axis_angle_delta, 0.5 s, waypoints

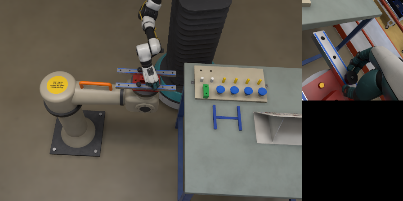R 497 -372 912, 0 -2 -100, 95 31 -1, 31, tips 17 24 124, 24 69 124, 7 70 125, -10 43 56, -22 42 51. Base. Camera 1456 -541 2524, -47 8 -88, 13 99 2

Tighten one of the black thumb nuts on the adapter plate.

position: 0.2 -0.2 0.0; rotation: 0.01 0.01 1.00 56.3; gripper: 3.0; thumb: 0.0 0.0 0.0; index: 0.0 -0.1 0.1; middle: 0.0 -0.1 0.0; ring: 0.0 0.0 0.1; little: 0.0 0.0 0.0
base: 0.0 0.0 0.0
